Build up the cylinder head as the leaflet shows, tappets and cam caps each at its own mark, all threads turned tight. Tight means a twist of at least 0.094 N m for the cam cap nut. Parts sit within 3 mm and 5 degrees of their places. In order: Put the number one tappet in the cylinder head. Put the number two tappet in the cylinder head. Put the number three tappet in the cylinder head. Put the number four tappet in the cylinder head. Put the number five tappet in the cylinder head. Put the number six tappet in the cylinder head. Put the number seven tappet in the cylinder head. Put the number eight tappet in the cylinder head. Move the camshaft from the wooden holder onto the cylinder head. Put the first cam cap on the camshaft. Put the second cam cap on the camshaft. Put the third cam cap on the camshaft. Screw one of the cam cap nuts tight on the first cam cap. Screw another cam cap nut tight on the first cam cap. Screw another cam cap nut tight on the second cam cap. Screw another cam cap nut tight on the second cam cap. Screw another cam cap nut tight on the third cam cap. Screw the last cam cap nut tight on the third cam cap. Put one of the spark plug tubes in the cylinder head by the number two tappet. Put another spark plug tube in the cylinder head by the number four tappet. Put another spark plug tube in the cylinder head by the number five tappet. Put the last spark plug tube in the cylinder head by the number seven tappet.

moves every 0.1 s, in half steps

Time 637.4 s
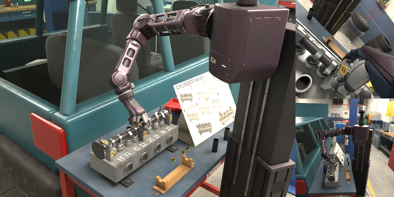C524 R492645511498600498579501439062t512503604i520580605m505574605r492535551l482534547e499554562

Rt500491500i500507500m500511500r500500501l500500501
Ri500505500m500511500r500500502l500499502
Ri500501500m501506500
Rr500500502l501499502
R500498498r500500502
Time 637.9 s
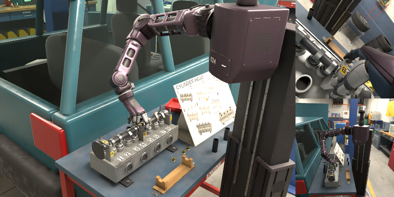C524 R492645511498600498579501439078t512494604i520584605m505585605r492535554l482533549e499554562

hold
Rl500500501
Rr500499501
R502486498
R502462498
R492442502500504500500e512468520
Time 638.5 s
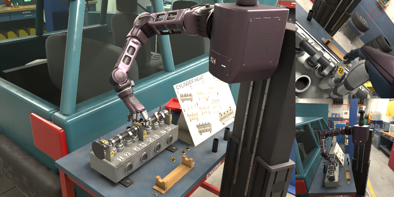C524 R492641511498600498579501439078t512494604i520584605m505585605r492534555l482533550e500553563

R478436506500510500500e512464520
R464448509500516498500
R462468509500518498500
R470486508502516498500
